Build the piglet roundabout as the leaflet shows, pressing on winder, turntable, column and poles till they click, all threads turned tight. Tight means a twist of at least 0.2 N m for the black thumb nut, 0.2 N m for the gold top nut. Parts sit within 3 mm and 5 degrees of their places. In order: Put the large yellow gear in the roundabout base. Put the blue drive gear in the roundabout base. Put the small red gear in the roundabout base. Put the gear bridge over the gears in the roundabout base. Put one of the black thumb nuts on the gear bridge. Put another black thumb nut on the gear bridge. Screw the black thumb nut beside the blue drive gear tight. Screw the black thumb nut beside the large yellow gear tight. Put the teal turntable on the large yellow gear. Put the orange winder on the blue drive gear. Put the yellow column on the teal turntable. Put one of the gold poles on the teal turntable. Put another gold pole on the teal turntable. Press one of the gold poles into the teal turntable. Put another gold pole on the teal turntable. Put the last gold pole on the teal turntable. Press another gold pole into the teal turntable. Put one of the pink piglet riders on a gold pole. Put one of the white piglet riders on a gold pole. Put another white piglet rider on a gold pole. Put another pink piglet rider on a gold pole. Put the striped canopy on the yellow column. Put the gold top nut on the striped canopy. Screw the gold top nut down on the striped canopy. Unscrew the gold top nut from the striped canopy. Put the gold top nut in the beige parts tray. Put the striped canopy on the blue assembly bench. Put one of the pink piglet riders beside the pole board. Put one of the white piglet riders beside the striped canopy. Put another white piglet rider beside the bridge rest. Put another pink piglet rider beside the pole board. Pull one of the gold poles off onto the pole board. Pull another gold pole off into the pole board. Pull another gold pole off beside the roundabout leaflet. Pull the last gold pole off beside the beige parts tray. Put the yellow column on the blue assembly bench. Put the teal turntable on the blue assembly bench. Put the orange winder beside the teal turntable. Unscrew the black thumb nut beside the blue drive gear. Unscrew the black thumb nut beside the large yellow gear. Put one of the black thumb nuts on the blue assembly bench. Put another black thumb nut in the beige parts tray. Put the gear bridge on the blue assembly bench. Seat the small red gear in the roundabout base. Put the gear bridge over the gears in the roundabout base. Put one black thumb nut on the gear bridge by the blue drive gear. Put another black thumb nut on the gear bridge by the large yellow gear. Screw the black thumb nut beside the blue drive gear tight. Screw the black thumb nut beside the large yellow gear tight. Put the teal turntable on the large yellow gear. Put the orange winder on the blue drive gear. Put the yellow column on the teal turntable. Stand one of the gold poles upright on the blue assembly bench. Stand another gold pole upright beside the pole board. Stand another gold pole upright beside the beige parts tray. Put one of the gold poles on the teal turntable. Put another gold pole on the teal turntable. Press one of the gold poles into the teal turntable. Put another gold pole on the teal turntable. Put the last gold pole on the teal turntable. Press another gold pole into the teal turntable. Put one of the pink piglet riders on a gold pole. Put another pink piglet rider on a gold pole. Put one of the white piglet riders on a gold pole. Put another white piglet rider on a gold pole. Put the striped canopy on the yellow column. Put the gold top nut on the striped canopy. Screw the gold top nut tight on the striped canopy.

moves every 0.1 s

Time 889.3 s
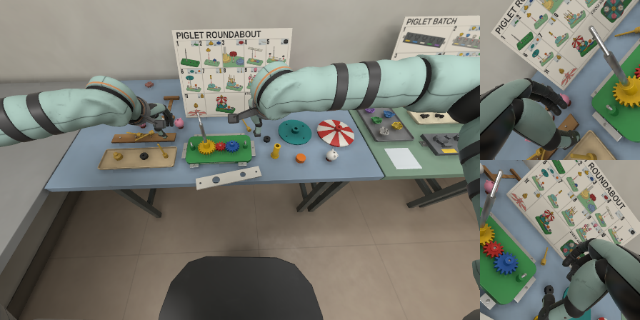C557 R508591334500600500489500599031t513509593i513569591m505536562e585535297 L442597339500600500492500400034t513484604i520437605m505437605e380543274 E501546

R475531470500495500500 L454514494499504501500
R475531470500495500500 L455513494500504501500
R475530470500496500500 L456513494500503500500m500499500
R475530470500496500500 L459512494500503500500
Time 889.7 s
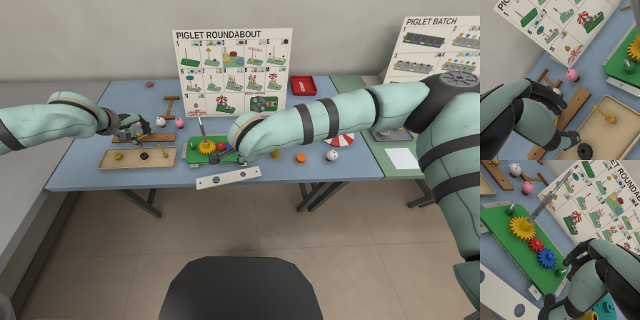C557 R496605321500600500482500598031t513509591i513569592m505536563e576543301 L421604337500600500486500401035t513485604i520437605m505437605e372540260 E501546

R477531472500496500500 L465510494
R485529480500497501500 L480505496500501500500
R494525490500498501500 L494500498
R499514496
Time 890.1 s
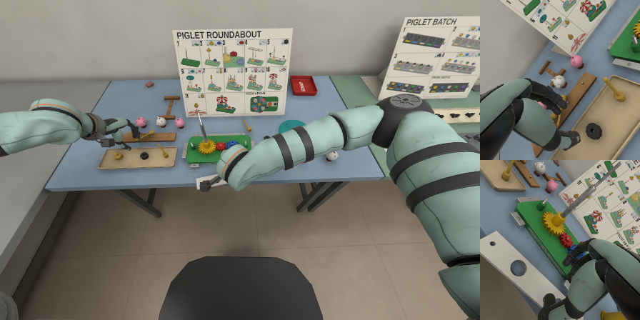C557 R490617314500600500478500598031t513509591i513569592m505536563e568553302 L414606336500600500484500401035t513485604i520437605m505436605e370538255 E501546

hold
hold
hold
hold
hold
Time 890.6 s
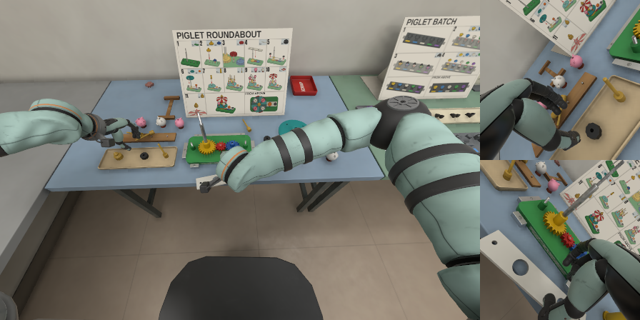C557 R490618314500600500478500598031t513509591i513569592m505536563e568554302 L414606336500600500484500401035t513485604i520437605m505436605e370538254 E501546

hold
L502498499
R501499499
L502498499
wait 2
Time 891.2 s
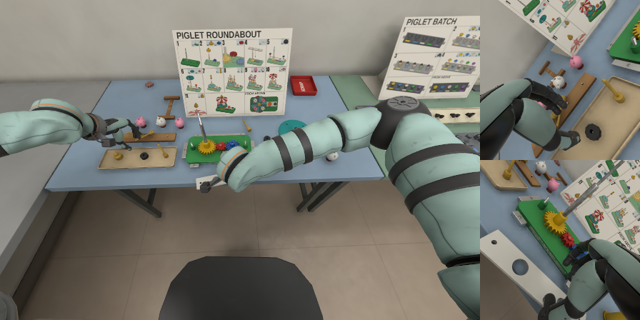C557 R490618314500600500478500598031t513509591i513569592m505536563e568554302 L414606336500600500484500401035t513485604i520437605m505436605e370538255 E501546

R501506500
R501514501
R501517501501500499500
R501516500
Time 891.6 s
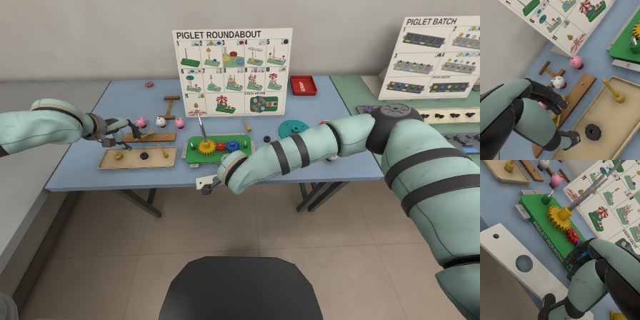C557 R490623315500600500478500598031t513509591i513569592m505536563e567558302 L414606336500600500484500401035t513485604i520437605m505436605e370538255 E501546

R501513500
R501511499
R501508498
R501505499
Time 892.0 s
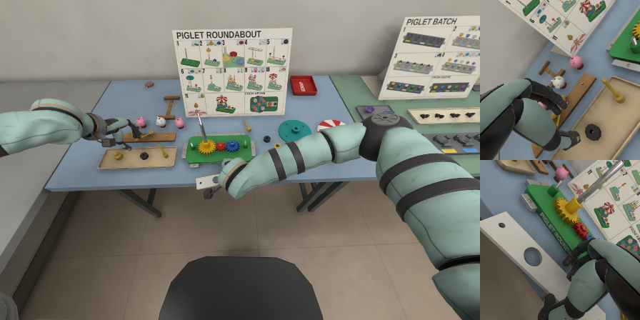C557 R490629315501600500478500598031t513509591i513569592m505536563e567562301 L414606336500600500484500401035t513485604i520437605m505436605e370538255 E501546

hold
hold
Rt500502499i500497500
Rt500504499i500495500
hold
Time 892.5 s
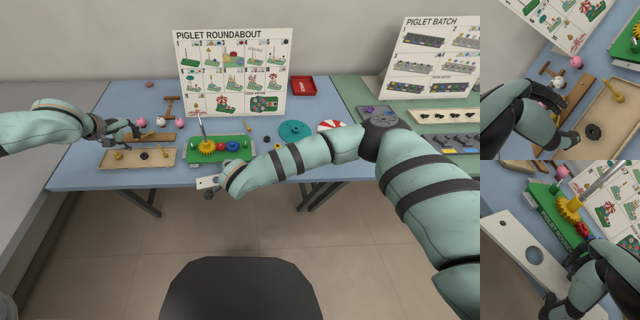C557 R490629315501600501478500598027t513512590i513566591m505536563e567563301 L414606336500600500484500401035t513485604i520437605m505436605e370539255 E501546

Rt500505500i500495500
Ri501495500
Rt501504500i501495500
Rt500500499i500499500m500500499
Rt500502499i500497499m500500498
Rt500503499i501496498m501500497
Rt500504500
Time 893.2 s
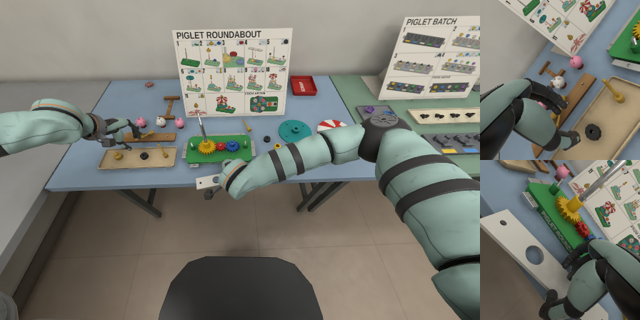C557 R491630315501600500478500598023t513515590i514563591m505536560e567563301 L414606336500600500484500401035t513485604i520437605m505436605e370539255 E501546

Rt500504500i501495499m500500497
hold
Rt500504499m500500497
Rt500505499i500494499
Rt501509498i501491498m500500497
Rt501511498i502489497
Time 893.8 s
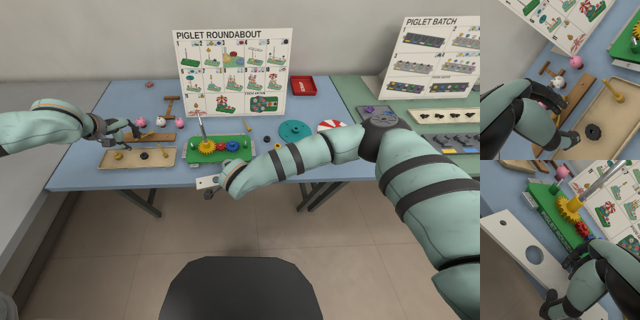C557 R490629315501600500478500598022t513515591i514562591m505536556e567563301 L414606336500600500484500401035t513485604i520437605m505436605e370539255 E501546

R501497499t501512497i502488496m500500498
R500495500m500501498
R500493500
R501493500
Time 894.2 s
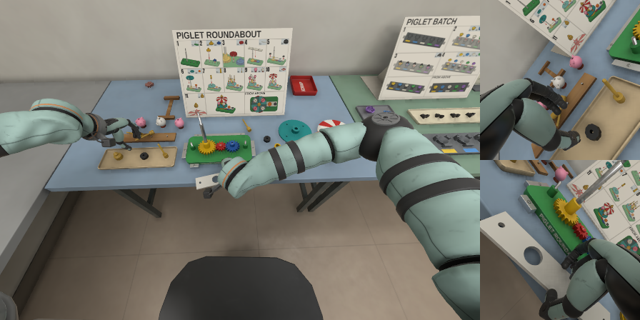C557 R490628315501600500478500598022t513515591i514562591m505537554e567562301 L414606336500600500484500401035t513485604i520437605m505436605e370538255 E501546

hold
hold
hold
R501492501499500501500e501493501
R501486504498500502500e504489502
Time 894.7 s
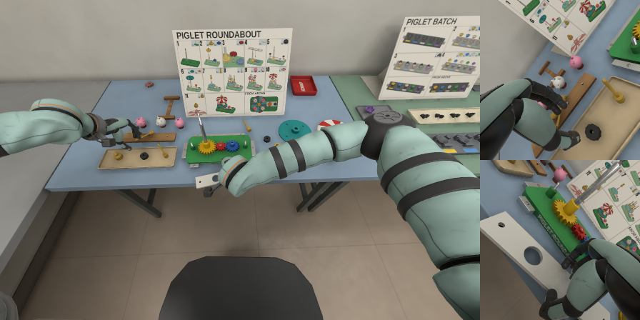C557 R490626316500600500478500598023t513515591i514562591m505537553e567560301 L414606336500600500484500401035t513485604i520437605m505436605e370539255 E501546

R500483506498501503500e504489501
R498484508498502502500
R496486512499503501500
R493488514500505501500
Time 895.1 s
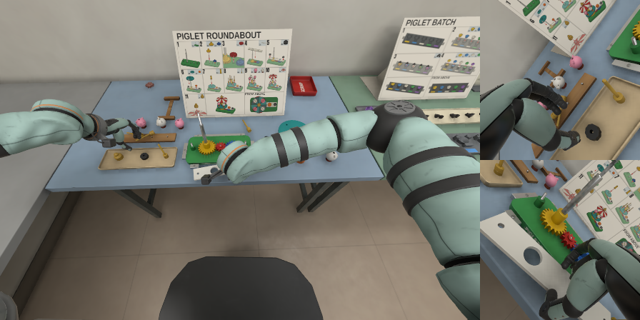C557 R489621320497600497481502598023t513515591i514562591m505537553e567556302 L414607336500600500484500401035t513485604i520437605m505436605e370539255 E501546

R491488515500506500500
R492489516501506500500
R492489517501506500500
R492489516500506500500
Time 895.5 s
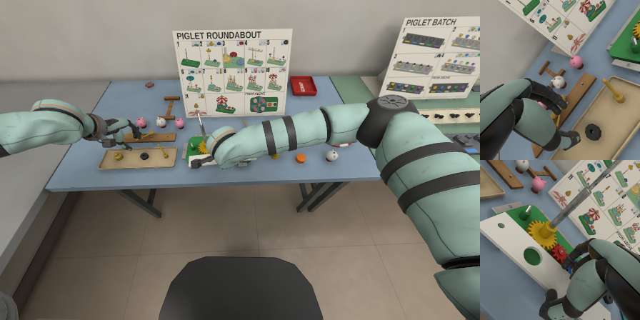C557 R485616328497600498490502599023t513515591i514562591m505537553e562554303 L414607336500600500484500401035t513485604i520437605m505436605e370539255 E501546

R492489516500505501500
R492490515501505501500
R496493508
R499496502
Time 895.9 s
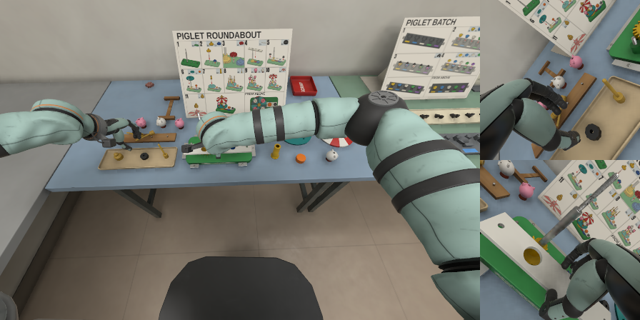C557 R482613334496600498497502600022t514515591i514562591m505537553e558552303 L414607336500600500484500401035t513485604i520437605m505436605e370539255 E501546

hold
hold
R501484499
R501469499
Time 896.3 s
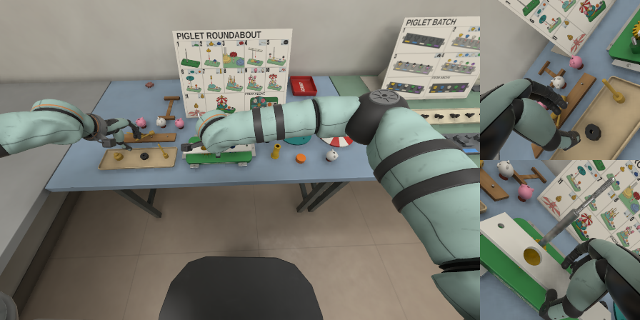C557 R482610334496600498497502600022t514515591i514562591m505537553e558551303 L414606336500600500484500401035t513485604i520437605m505436605e370539255 E501546

R501463499
R501461499499500500500
R501461500
R500462500499500501500
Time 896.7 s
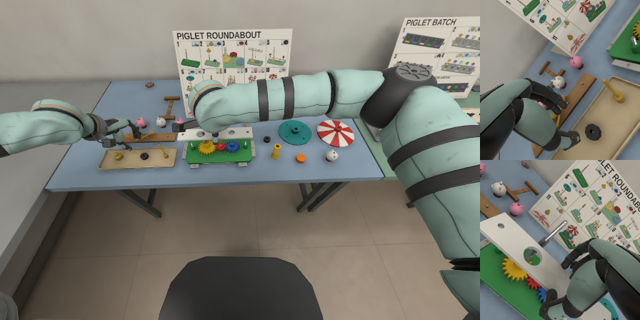C557 R482594334496600497496502600022t514515591i514562591m505537553e559541303 L414606336500600500484500401035t513485604i520437605m505436605e370539255 E501546

R500465500
R501470499
R501476499
R501482500
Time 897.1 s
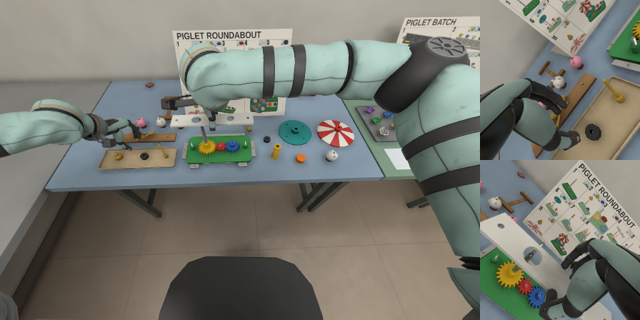C557 R481581334495600497497503600022t514515591i514562591m505537553e559533302 L414607336500600500484500401035t513485604i520437605m505436605e370539255 E501546

R501489504
R501494509
R501497514
R500499517
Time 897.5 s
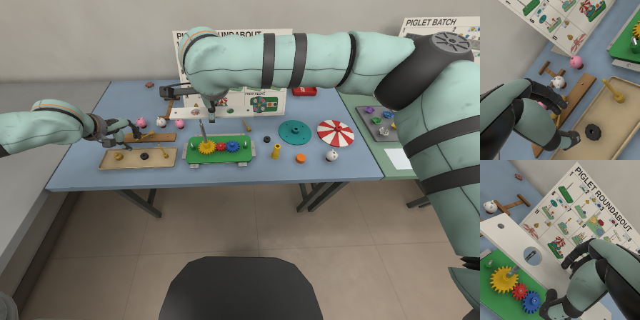C557 R482579339495600497497503600022t514515591i514562591m505537553e559532302 L414607336500600500484500401035t513485604i520437605m505436605e370539255 E501546

R500499515
R501500510
R501506504
R501512500
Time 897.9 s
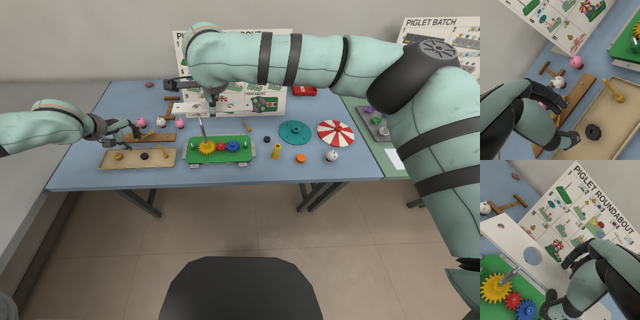C557 R481580344495600496497503600022t514515591i514562591m505537553e557535303 L414606336500600500484500401035t513485604i520437605m505436605e370539255 E501546

R501516499
R501519499
R501525498
R501531498
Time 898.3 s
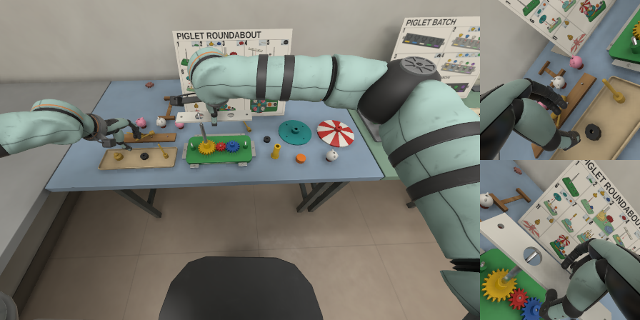C557 R481590344495600497497503600022t514515591i514562591m505537553e557540303 L414606336500600500484500401035t513485604i520437605m505436605e370539255 E501546

R501534499
R501533499
R501532498
R501530499
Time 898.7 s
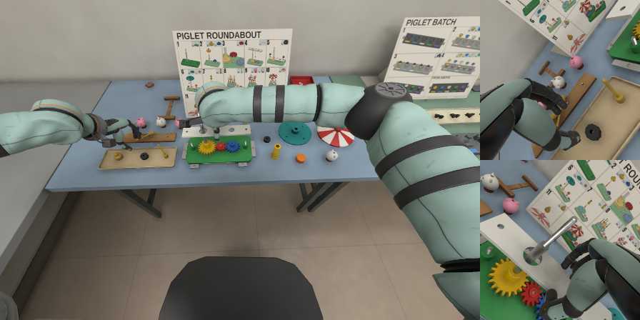C557 R481606344496600497497503600022t514515591i514562591m505537553e557550303 L414606336500600500484500401035t513485604i520437605m505436605e370539255 E501546

R501523499
R501515498t501512496i501489497m500500499
R501507499
R501501499
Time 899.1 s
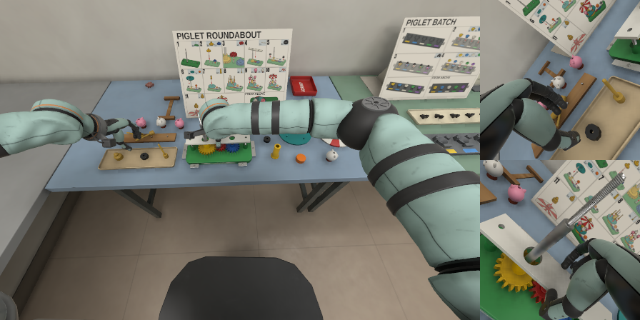C557 R481614344495600497497503600022t514515591i513562592m505537553e556555302 L414606336500600500484500401035t513485604i520437605m505436605e370539255 E501546

hold
hold
R501500499502499502500
R501502498503499504500
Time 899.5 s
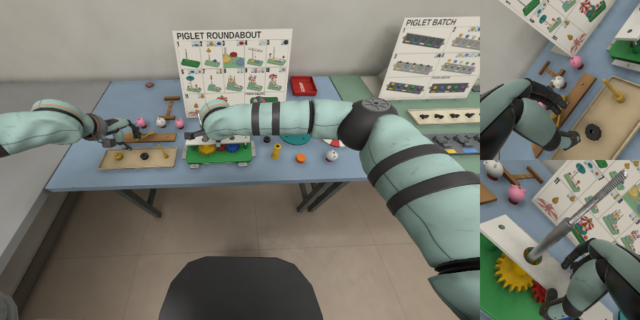C557 R481614344494600498496502600022t514515591i513563592m505537552e557556302 L414607336500600500484500401035t513485604i520437605m505436605e370539255 E501546

R502502498502499503500
R501503498
R501503499e497500500
R501503499
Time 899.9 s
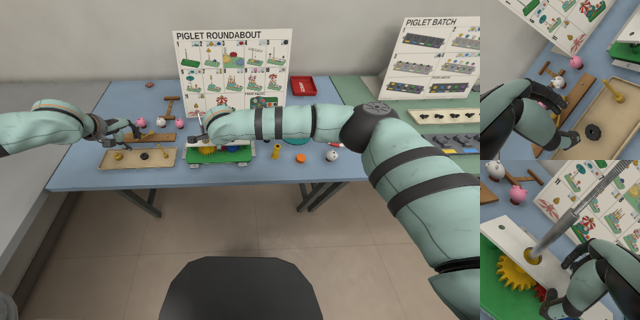C557 R481616344492600500495500600022t514515591i513563592m505537552e558557302 L414606336500600500484500401035t513485604i520437605m505436605e370539255 E501546

R501502499
R501502498 L501499499
R501501499
hold
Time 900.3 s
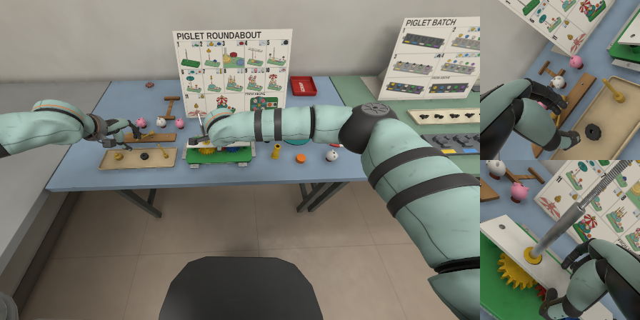C557 R481618344492600499495500600022t514515591i513563592m505537552e558558302 L414607336500600500484500401035t513485604i520437605m505436605e370539255 E501546

hold
R501500499
R501502499
R501503499
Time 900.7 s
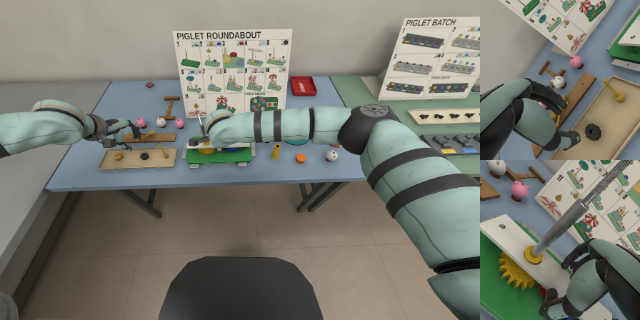C557 R481619344492600499495500600022t514515591i513563592m505537552e557558302 L414607336500600500484500401035t513485604i520437605m505436605e370539255 E501546

R501503499
R501503499
R501503499
hold
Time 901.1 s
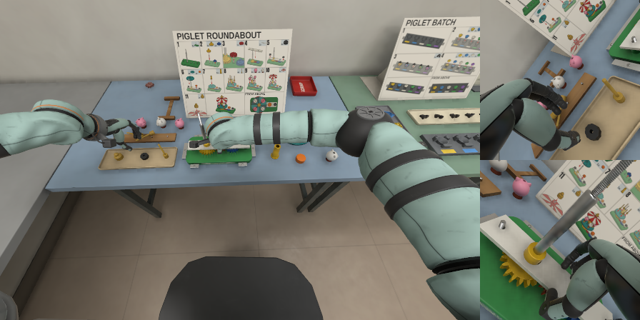C557 R481621344492600500495500600022t514515591i513563592m505537552e557559302 L414607336500600500484500401035t513485604i520437605m505436605e370539255 E501546

hold
R501498499t500508498i502491497
Rt500503499i501497499
R501497499t500499500i500501500
Rt500498500
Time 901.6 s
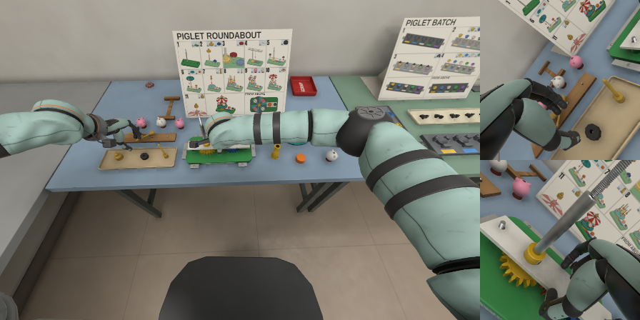C557 R481620344492600500495500600023t514515591i514563592m505537552e557559302 L414607336500600500484500401035t513485604i520437605m505436605e370539255 E501546

Ri499502500
R501499499t499497500i499503500
Rt498496500i499506500m500500502
Rt499497500m500500505
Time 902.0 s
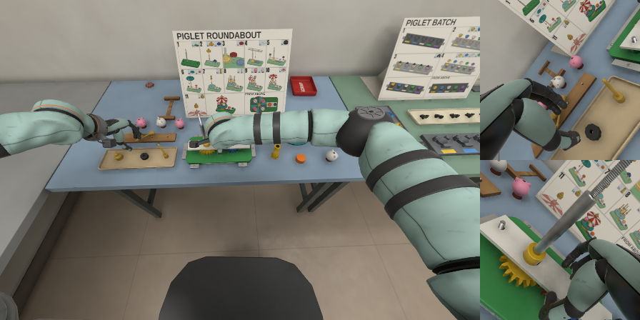C557 R481621344492600500495500600029t513511591i513567592m505537553e557559302 L414607336500600500484500401035t513485604i520437605m505436605e370539255 E501546

Rt500498500i500503499m500500506
Rm500500505
R501497499m500500505
R502490499500499499500m500499504
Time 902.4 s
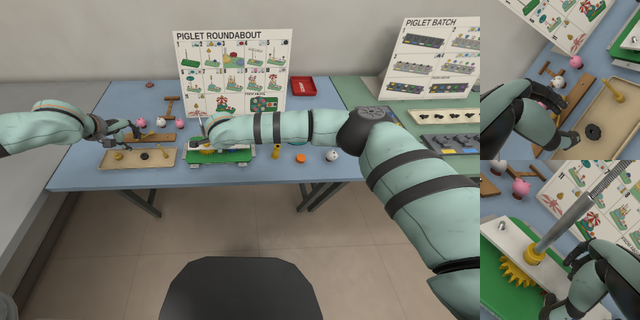C557 R481620344492600499495500600030t513510591i513569591m505537560e557559302 L414607336500600500484500401035t513485604i520437605m505436605e370539255 E501546

R504481499501498497500
R506474498501497495500
R508473498500496494500
R506482499500496496500
